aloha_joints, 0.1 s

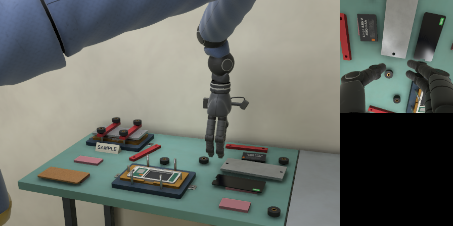R joints 109 18 -126 90 -60 18 -50, 835 -74 875, -2 1 -100, -86 -51 1, 52, tips 0 -38 177, 15 37 178, -15 36 178. Torso joints 667. Base. Camera -57 -875 1376, 62 72 -31, 75 -66 -2
[1.896, 0.314, -2.202, 1.571, -1.043, 0.320, -0.865, 0.34, 0.000, -0.038, 0.177, 0.015, 0.037, 0.178, -0.015, 0.036, 0.178, 0.667, 0.000, 0.000, 0.000]

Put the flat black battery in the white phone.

[1.853, 0.285, -2.204, 1.395, -1.072, 0.355, -1.009, 0.34, 0.000, -0.038, 0.177, 0.015, 0.037, 0.178, -0.015, 0.036, 0.178, 0.667, 0.000, 0.000, 0.000]
